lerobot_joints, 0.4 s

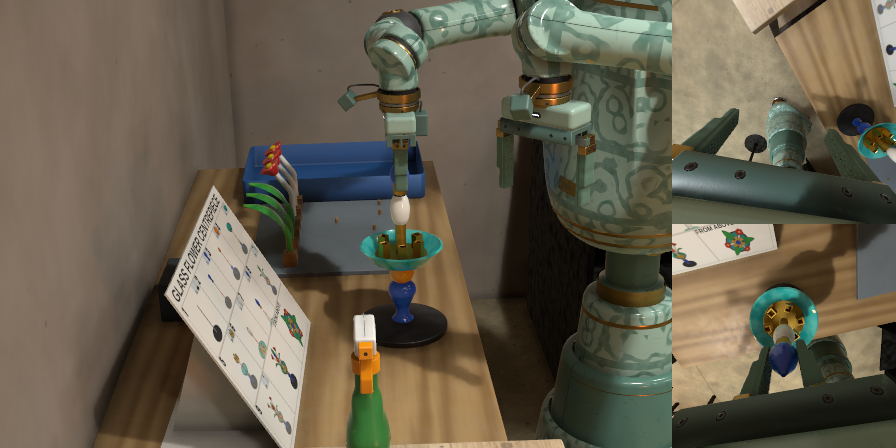R joints 87 10 -81 83 123 -119 -45, 466 -1 273, 0 0 -100, -37 -93 0, 31. L joints 117 67 -103 110 -118 118 -152, 409 345 361, -1 0 -100, 42 -91 0, 110. Torso joints 424. Base. Camera 1118 1499 847, -31 -88 -37, -94 35 -4
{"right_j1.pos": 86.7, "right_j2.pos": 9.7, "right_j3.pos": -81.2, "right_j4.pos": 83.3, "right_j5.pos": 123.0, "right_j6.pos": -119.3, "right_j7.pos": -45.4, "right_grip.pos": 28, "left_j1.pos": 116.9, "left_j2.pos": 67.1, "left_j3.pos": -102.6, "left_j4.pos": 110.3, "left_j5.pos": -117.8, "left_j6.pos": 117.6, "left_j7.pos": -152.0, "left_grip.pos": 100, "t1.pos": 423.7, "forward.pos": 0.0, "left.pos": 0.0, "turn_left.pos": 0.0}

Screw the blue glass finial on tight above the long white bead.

{"right_j1.pos": 94.0, "right_j2.pos": 10.8, "right_j3.pos": -91.1, "right_j4.pos": 83.8, "right_j5.pos": 124.8, "right_j6.pos": -107.8, "right_j7.pos": 3.8, "right_grip.pos": 19, "left_j1.pos": 116.9, "left_j2.pos": 67.0, "left_j3.pos": -102.6, "left_j4.pos": 110.4, "left_j5.pos": -117.8, "left_j6.pos": 117.6, "left_j7.pos": -151.8, "left_grip.pos": 100, "t1.pos": 423.7, "forward.pos": 0.1, "left.pos": 0.0, "turn_left.pos": 0.0}
